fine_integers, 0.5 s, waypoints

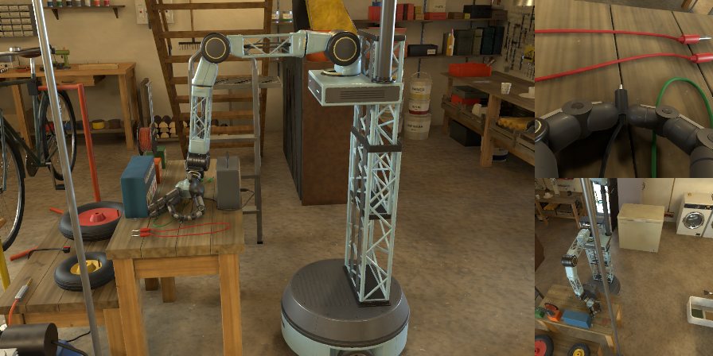R 713 276 11, 22 80 -56, 98 -16 15, 7, tips 0 -18 158, 30 120 161, 0 13 160, -30 123 159. Base. Camera 488 2017 833, -6 -93 -36, -100 7 -2
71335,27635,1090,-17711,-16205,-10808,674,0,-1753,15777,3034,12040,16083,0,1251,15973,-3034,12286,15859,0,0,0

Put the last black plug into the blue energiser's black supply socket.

71244,27615,873,-17703,-16134,-10751,0,0,442,14443,3034,10741,16984,0,-1919,13748,-3034,11034,16869,-1,0,-1
